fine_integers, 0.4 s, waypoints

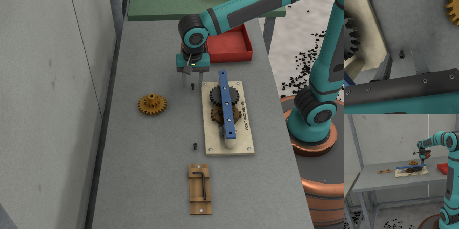R 563 178 33, 0 0 -100, 99 13 0, 44. Camera 469 1198 971, 11 -67 -73, -99 -13 -4
56255,17770,3297,-20754,-23581,-24,4394

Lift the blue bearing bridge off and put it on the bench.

56254,17778,4710,-20753,-23581,-27,4395
